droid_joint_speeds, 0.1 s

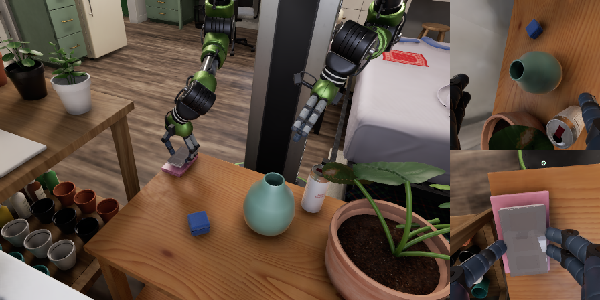R joints -14 -20 99 -38 -91 -71, 309 -233 662, 0 0 -100, 2 100 0, 45, tips 0 -30 145, 12 32 146, -12 32 147. L joints -12 -35 140 14 -100 9, 327 126 867, 66 -25 -71, -75 -9 -66, 126, tips 0 75 145, 12 -74 147, -12 -74 147. Torso joints 609. Camera 959 180 1265, -74 -29 -61, -39 92 4

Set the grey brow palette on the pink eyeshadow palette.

[0.01, 0.03, -0.03, 0.02, -0.05, 0.06, 0.76, 0.000, 0.000, 0.000, 0.000, 0.000, 0.000, 0.000, 0.000, 0.000, 0.00, 0.00, 0.00, 0.00, 0.00, 0.00, 0.00, 0.000, 0.000, 0.000, 0.000, 0.000, 0.000, 0.000, 0.000, 0.000, 0.000]
